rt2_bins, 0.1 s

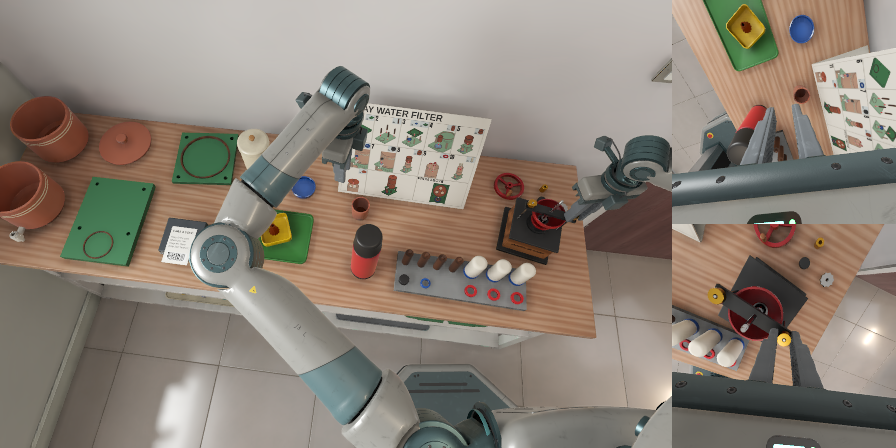R 571 -225 880, 0 0 -100, 12 -99 0, 19. L 632 356 1000, 0 0 -100, 94 -33 0, 25. Base. Camera 140 375 1827, 40 0 -92, -1 -100 0

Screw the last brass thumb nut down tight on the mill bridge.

0 128 128 128 128 128 128 255 128 128 128 128 128 128 206 128 128 128
